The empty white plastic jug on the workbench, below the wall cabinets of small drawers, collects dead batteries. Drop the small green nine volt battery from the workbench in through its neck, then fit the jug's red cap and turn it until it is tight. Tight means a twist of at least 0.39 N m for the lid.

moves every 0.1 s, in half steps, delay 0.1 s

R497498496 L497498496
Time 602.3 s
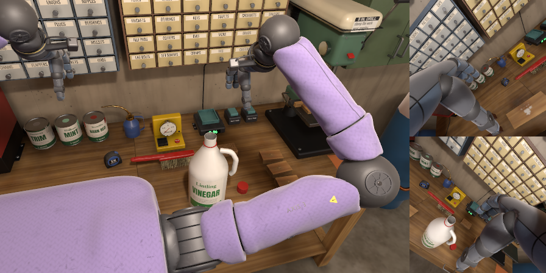C540 R521588395500600500473500596083t517489604i526592607m507592607e567586326 L418583393500600501526501403082t517511604i526408607m507408607e358567341

R499498497
R504504500500498500500
R511512506499494502500
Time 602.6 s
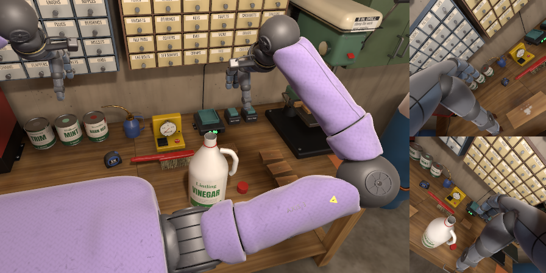C540 R521588395500600500473500596083t517489604i526592607m507592607e567586326 L418583393500600500526500403082t517511604i526408607m507408607e358567341

R517524511498490504500
R522536518498486504500e510544519
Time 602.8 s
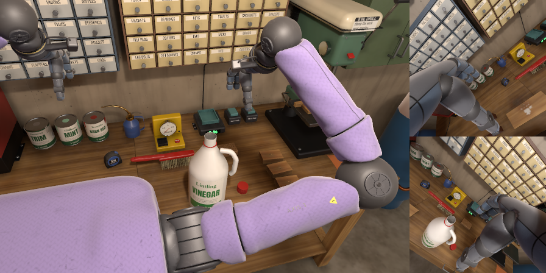C540 R522590396500600500471500596083t517489604i526592607m507592607e568589327 L418583392500600500526500403082t517511604i526408607m507408607e358567341

R521546524498480504500e510552523
R516556531498474504500e508562533
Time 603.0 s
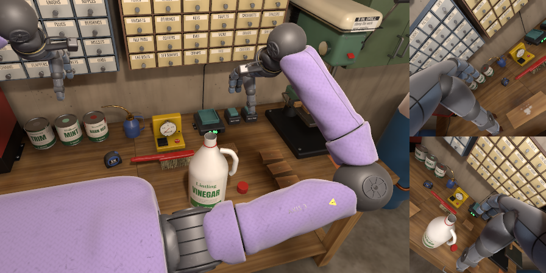C540 R524594398498600499467500594083t517489604i526592607m507592607e569594329 L418583393500600500526500403082t517511604i526408607m507408607e358567341

R508566536498472504500e503570542
R498574539498468504500e498572551 L497498496
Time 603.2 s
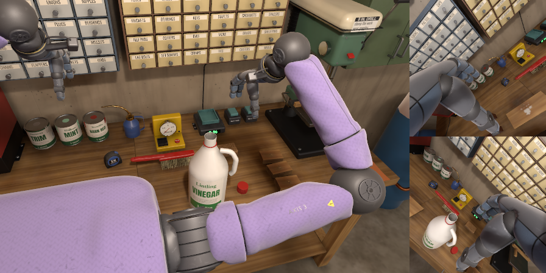C540 R526600402497600498458500591083t517489604i526592607m507592607e570600333 L418583392500600501526500403082t517511604i526408607m507408607e357566341

R483574541499464502500
R468574540500460500500e482566561
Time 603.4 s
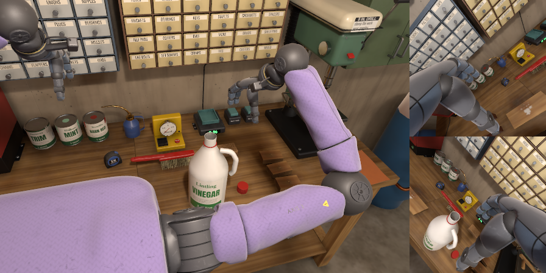C540 R527608407495600497447500585083t517489604i526592607m507592607e570609338 L418583393500600500526500403082t517511604i526408607m507408607e357567341

R456574538501458498500
R448564536504458497500
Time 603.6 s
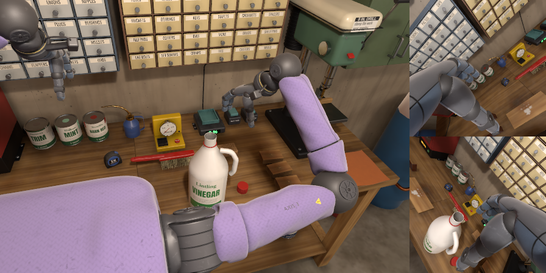C540 R524616412496600496435500576083t517489604i526592607m507592607e568616344 L418583393500600500526500403082t517511604i526408607m507408607e357567341

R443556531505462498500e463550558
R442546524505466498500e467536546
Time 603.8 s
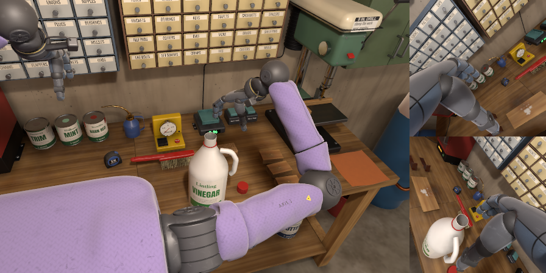C540 R518624416497600496424500565083t517489604i526592607m507592607e564623351 L418583393500600500526500403082t517511604i526408607m507408607e357567341

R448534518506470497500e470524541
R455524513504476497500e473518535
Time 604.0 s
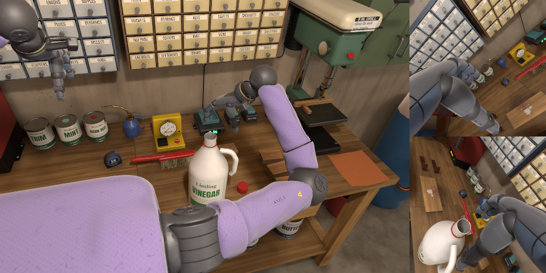C540 R512629419498600498416500554083t517489604i526592607m507592607e561627356 L418583393500600500526500403082t517511604i526408607m507408607e357566341

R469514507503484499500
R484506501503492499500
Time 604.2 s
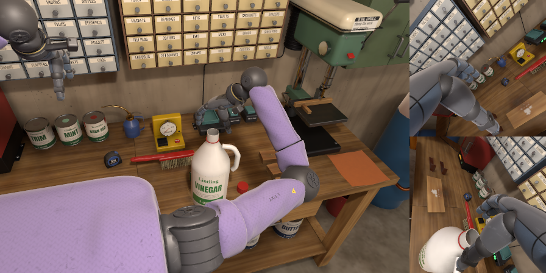C540 R508632421499600499411500546083t517489604i526592607m507592607e558629360 L418583393500600500526500403082t517511604i526408607m507408607e357567341

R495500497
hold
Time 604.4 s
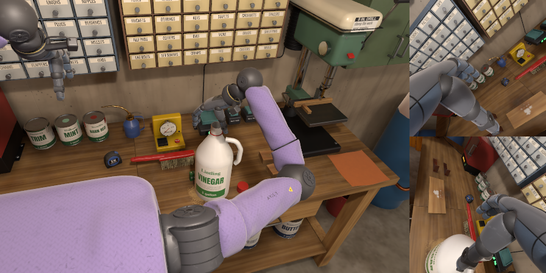C540 R506633422500600500410500543083t517489604i526592607m507592607e557629361 L418583393500600500526500403082t517511604i526408607m507408607e358567341

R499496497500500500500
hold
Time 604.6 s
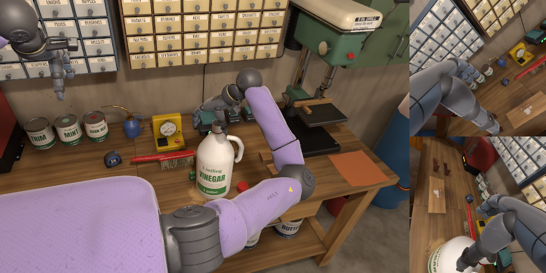C540 R506634422500600500409500543083t517489604i526592607m507592607e557629361 L418583392500600500526500403082t517511604i526408607m507408607e358567341

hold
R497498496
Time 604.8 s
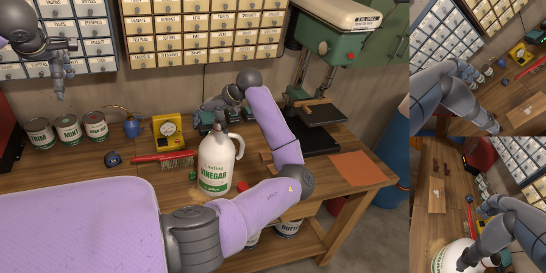C540 R506633422500600500409500542083t517489604i526592607m507592607e557630361 L418583392500600500526500403082t517511604i526408607m507408607e358567341

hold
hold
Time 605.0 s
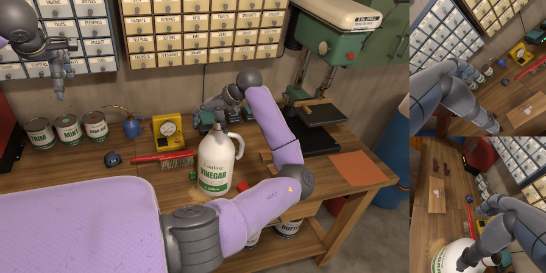C540 R506634422500600500409500542083t517489604i526592607m507592607e557630361 L418583393500600500526500403082t517511604i526408607m507408607e358567341

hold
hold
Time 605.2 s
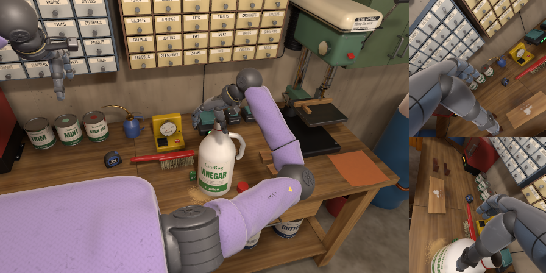C540 R506634422500600500409500542083t517489604i526592607m507592607e557630361 L418583393500600500526500403082t517511604i526408607m507408607e358567341

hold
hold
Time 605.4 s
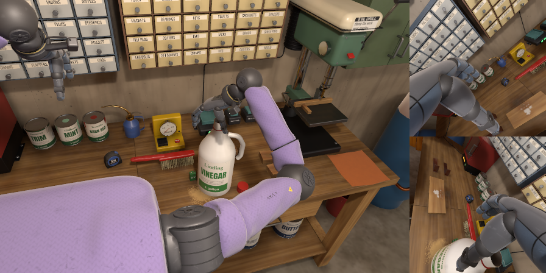C540 R506634422500600500409500542083t517489604i526592607m507592607e557630361 L418583393500600500526500403082t517511604i526408607m507408607e358567341

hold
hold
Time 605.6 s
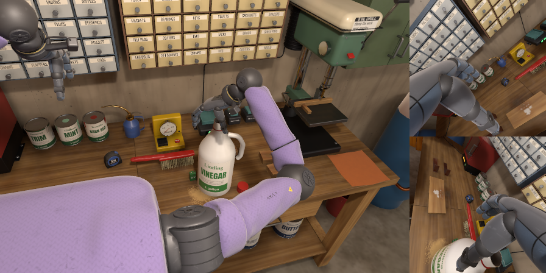C540 R506634422500600500409500542083t517489604i526592607m507592607e557630361 L418583393500600500526500403082t517511604i526408607m507408607e358567341

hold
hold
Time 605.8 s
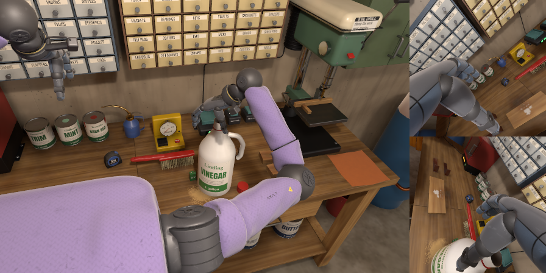C540 R506634422500600500409500543083t517489604i526592607m507592607e557630361 L418583393500600500526500403082t517511604i526408607m507408607e358567341

R510500525
R520502553
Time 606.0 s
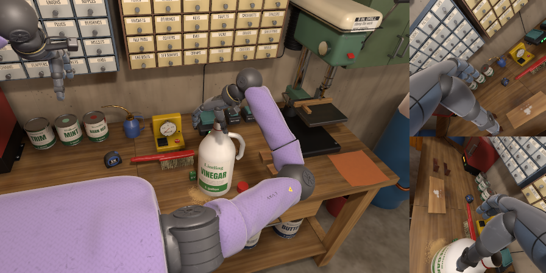C540 R506634422500600500409500543083t517489604i526592607m507592607e557630361 L418583393500600500526500403082t517511604i526408607m507408607e358567341

R527504575
R529504583
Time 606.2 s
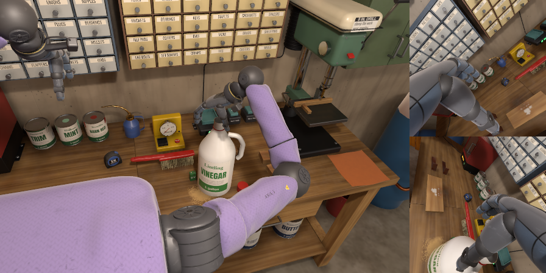C540 R508634428500600500409500543083t517489604i526592607m507592607e554630365 L418583392500600501526501403082t517511604i526408607m507408607e358567341

R526504572501498498500
R518502552
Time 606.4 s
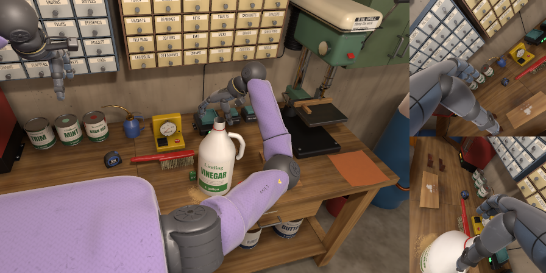C540 R512635438499600500409499543083t517489604i526592607m507592607e549630371 L418583393500600500526500403082t517511604i526408607m507408607e358567341

R510498525501500498500
R502496505
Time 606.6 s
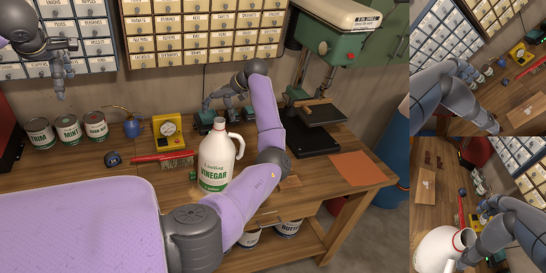C540 R514635444500600500409500542083t517489604i526592607m507592607e544628375 L418583393500600500526500403082t517511604i526408607m507408607e358567341

hold
hold
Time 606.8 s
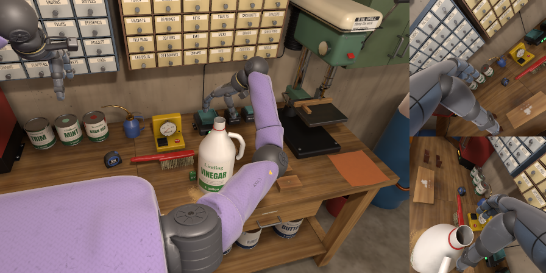C540 R514635445500600500409500542083t517489604i526592607m507592607e543627376 L418583393500600500526500403082t517511604i526408607m507408607e358567341

hold
hold
R498496495
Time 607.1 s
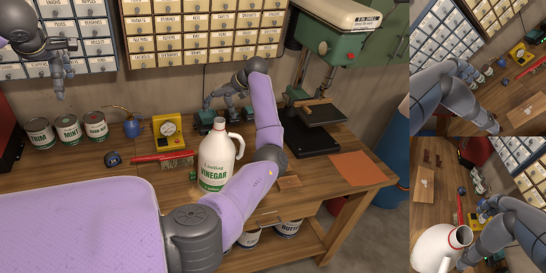C540 R514635445500600500409500542083t517489604i526592607m507592607e543627376 L418583393500600500526500403082t517511604i526408607m507408607e358567341

R497494494
hold
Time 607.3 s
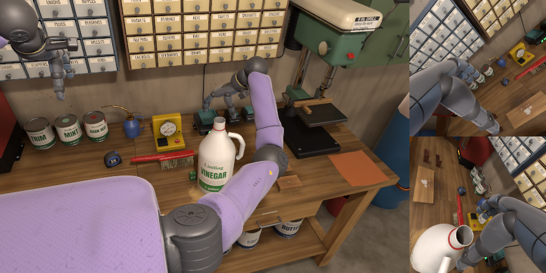C540 R514635445500600500409500542083t517489604i526592607m507592607e543627375 L418583393500600500526500403082t517511604i526408607m507408607e358567341

hold
hold
R500514491t500509501i500491500m500491500 L509518500503500490500e490504502
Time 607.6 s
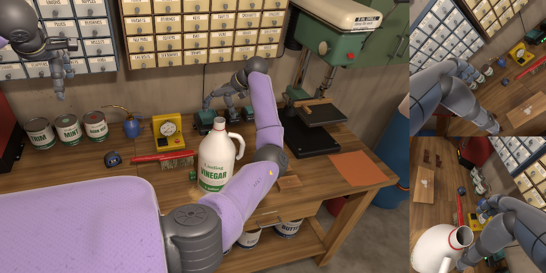C540 R514635445500600500409500542083t517489604i526592607m507592607e543627375 L418583393500600500526500403082t517511604i526408607m507408607e358567341

R499532488t500511501i500488500m500488500 L520538506507500479500e478512504
R500540491t500513501i500488500m500488500 L527554509508500471500e471528512
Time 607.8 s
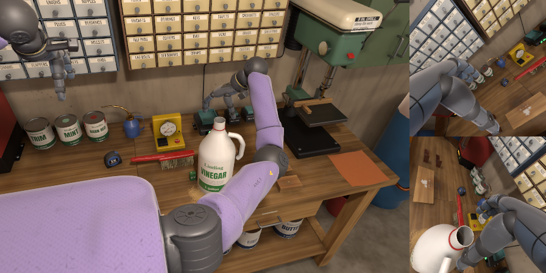C540 R514636445500600500409500542083t517491605i526590607m507590607e544628375 L419585393503600501526500403082t517511604i526408607m507408607e357567341

R499538493t500512500i500489500m500489500 L532564512509500464500e468544522
R498528495t500512500i500488500m500488500 L534570513510500463500e468552526
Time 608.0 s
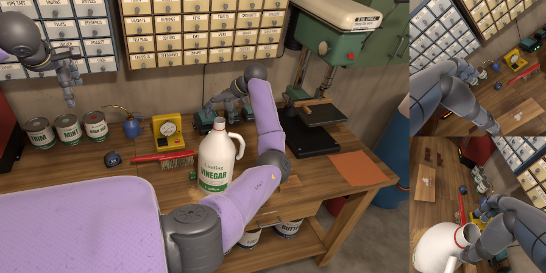C540 R514641444500600500409500542066t517500606i526581607m507581607e546631373 L422591394513599504526501403082t517511604i526408607m507408607e354569342

R497516496t500513500i500488500m500488500 L534570513510500463500
R497506496t500512500i500488500m500488500 L537570512510500463500
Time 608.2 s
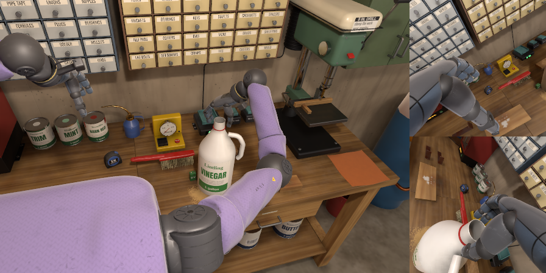C540 R514645444500600500409500542052t517507606i526575607m507575607e546632372 L426598396527596508526500403082t517511604i526408607m507408607e350575344

Rt500501500i500499500m500499500 L537570512512498463500
Rt500506499i500496499m500498499 L537572512512498463500
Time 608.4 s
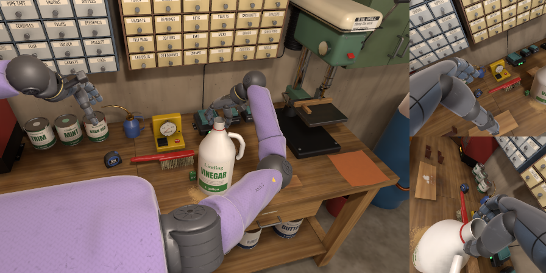C540 R514646444500600500409500542038t517514606i526567607m507567607e547633372 L431606398540591511526500403082t517511604i526408607m507408607e347581347

R499496493t501513498i500492498m500497499 L535570511510500463500
R501488485t501518497i500488497m500493499 L535570511510500463500
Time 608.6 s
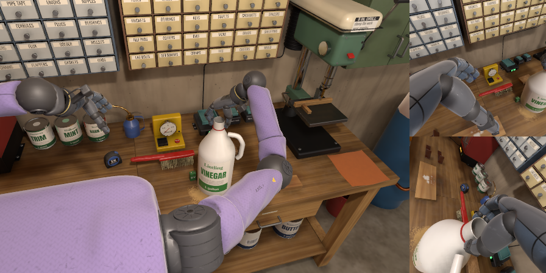C540 R514646444500600500409500542037t517514606i526567607m507567607e547633371 L436614400552584515526501404082t517511604i526408607m507408607e346589350

R505478473t501515497m500494499 L537572512510500463500
R504472457t501516497i500487497m500492499 L537570512510500463500
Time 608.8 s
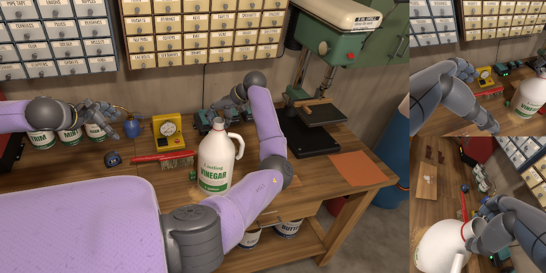C540 R515646443500600500409500542032t517517605i526565606m507565606e547633371 L440622402564575518526500403082t517511604i526408607m507408607e344598352

R497474445t501516496 L537570512510500463500
R478480434 L537572512512500463500
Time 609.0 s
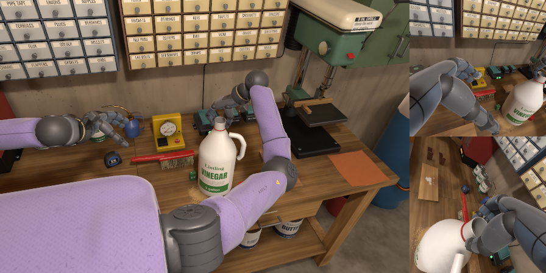C540 R515643439500600500409500542032t517517606i526565606m507565606e550632368 L444629403574565520526500403082t517511604i526408607m507408607e345608354

R456488432t501517496 L538574513512500463500
R435492442 L537572515510500463500
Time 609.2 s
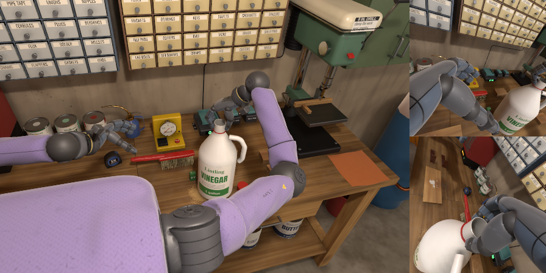C540 R514641432501600500409500542032t517517606i526564607m507564607e554632364 L449637405582553522526500403082t517511604i526408607m507408607e346621355

R422496451 L534568513511498465500e532620478
R416496459 L525552508509498473500e530590477
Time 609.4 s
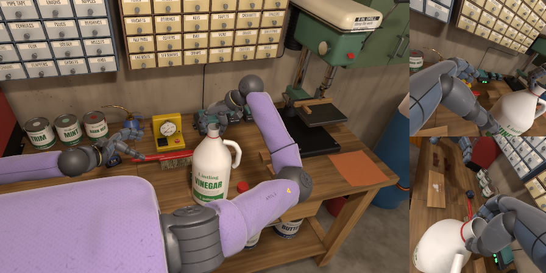C540 R507641426501600500409501542032t517517605i526564607m507564607e556632361 L454645407589540523525500403082t517511604i526408607m507408607e349635354

R416496461 L517536502506500483500e524562481
R419498465 L509516500503500490500e513532489
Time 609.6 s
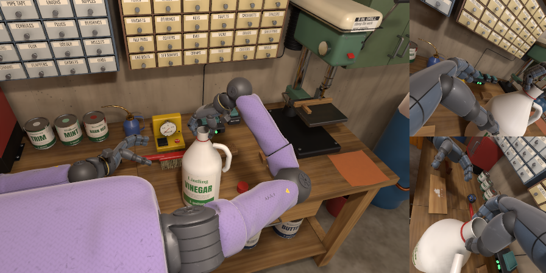C540 R498641421501600500409501542032t517517605i526564607m507564607e555634362 L457651408592530525526500403082t517511604i526408607m507408607e352645351

R426502469
R441506474
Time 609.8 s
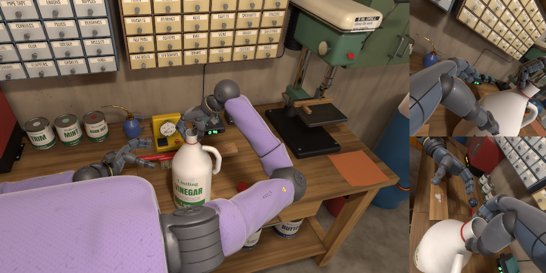C540 R489641418501600500409501542032t517517605i526564607m507564607e553635364 L458653408593526525526500403082t517511604i526408607m507408607e354649350

R456510482
R471512487
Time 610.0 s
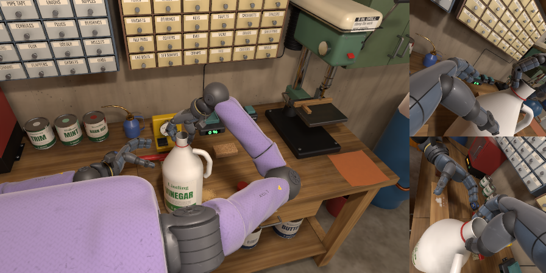C540 R483642415501600500409501542032t517517605i526564607m507564607e551636366 L458653409593526525526500403082t517511604i526408607m507408607e354650350

R481514493
R491510495
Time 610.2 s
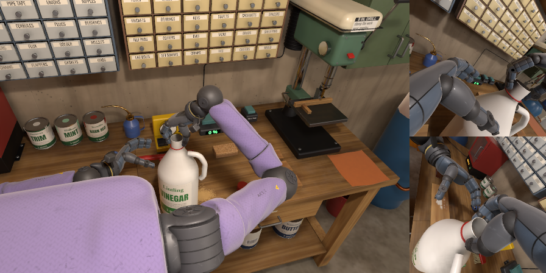C540 R479644414500600500409501542032t517517605i526564607m507564607e550638367 L458653409593526525526500403082t517511604i526408607m507408607e354649350

R496506495
hold
